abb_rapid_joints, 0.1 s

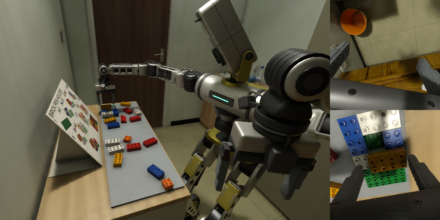R joints 74 85 -73 67 -92 90 -96, 361 -628 875, 0 0 -100, 98 -21 0, 72. L joints 129 59 -103 99 -66 107 -90, 400 300 1075, 0 0 -100, -75 66 0, 110. Torso joints 334. Base. Camera 677 380 1331, -55 -71 -43, -81 59 6
T_ROB_R: MoveAbsJ [74.3,85.4,-73.2,67.2,-91.8,90.4,-96.4], vmax, fine, tool0;
T_ROB_R: g_MoveTo 72.3;
T_ROB_L: MoveAbsJ [129.5,59.0,-103.3,99.4,-66.3,107.3,-90.0], vmax, fine, tool0;
T_ROB_L: g_MoveTo 110.0;
Set_torso [333.7];
Set_base [0.0,0.0,0.0];

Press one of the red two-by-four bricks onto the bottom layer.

T_ROB_R: MoveAbsJ [73.9,91.1,-72.8,75.8,-90.1,90.9,-97.6], vmax, fine, tool0;
